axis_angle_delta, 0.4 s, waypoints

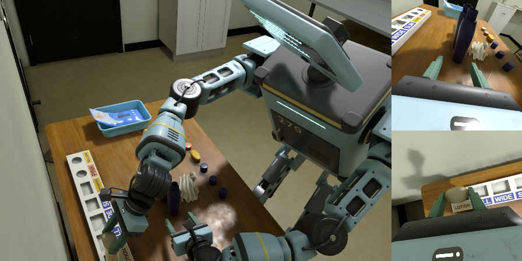R 775 -122 827, 54 -16 -83, -28 -96 0, 52. L 556 -98 744, -31 -90 -31, -95 32 0, 64. Base. Camera 989 350 1598, -56 -54 -62, -73 68 7

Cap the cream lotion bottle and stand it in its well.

right position: 0.0 0.0 -1.5; gripper: 4.3
left position: 0.0 0.0 0.0
